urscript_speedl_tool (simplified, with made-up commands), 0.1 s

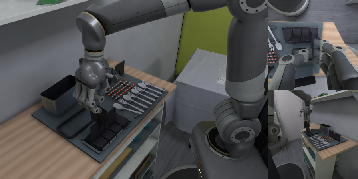R -130 492 561, -8 99 -10, -61 -13 -78, 0, tips 0 -13 174, 30 6 177, 0 8 177, -30 8 177. Base. Camera 681, 1 60 80, 100 -2 0

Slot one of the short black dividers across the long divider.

speedl(in_tool([-0.001, -0.009, 0.080, 0.00, 0.00, 0.00]), a=5)
rq_move(255)
set_thumb([0.000, 0.000, 0.000])
set_index([0.000, 0.000, 0.000])
set_middle([0.000, 0.000, 0.000])
set_ring([0.000, 0.000, 0.000])
set_base([0.000, 0.000, 0.00])
